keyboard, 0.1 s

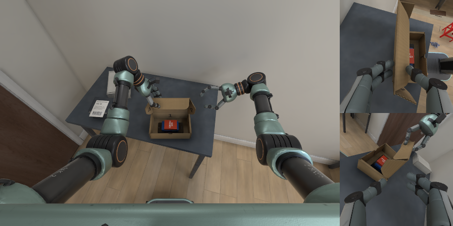R 175 567 473, -87 50 0, -34 -60 72, 42, tips 0 -30 145, 12 30 146, -12 29 146. L -59 570 469, 47 88 -1, 0 -1 -100, 25, tips 0 29 145, 12 -13 147, -12 -15 146. Base. Head 0 55. Camera 1523, 0 82 57, 100 0 0

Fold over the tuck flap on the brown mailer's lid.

R> x1 L> f1 w1 x1 middle 0 1 0
